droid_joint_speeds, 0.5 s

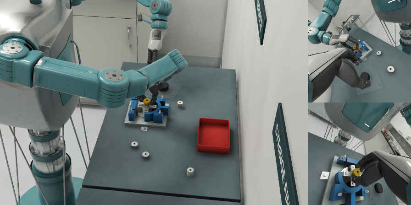R joints 86 9 -92 68 119 -85 -95, 421 3 75, 1 0 -100, -87 50 -1, 27, tips 16 26 124, 24 69 125, 5 69 125. L joints 80 61 -82 108 109 -62 -51, 420 202 110, 0 0 -100, 0 100 0, 63, tips 15 -8 124, 24 -86 126, 7 -86 125. Torso joints 343. Base. Camera 600 -1296 1062, -9 79 -61, 99 12 0

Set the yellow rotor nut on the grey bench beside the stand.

[0.21, 0.56, -0.36, 1.01, -0.64, 1.35, 2.17, 0.69, -0.001, -0.003, 0.000, 0.000, 0.000, 0.000, 0.001, 0.002, 0.000, -0.01, 0.00, 0.00, -0.01, 0.00, 0.00, -0.01, 0.34, 0.000, 0.000, 0.000, 0.000, 0.000, 0.000, 0.000, 0.000, 0.000, 0.002, 0.000, 0.000, 0.000]
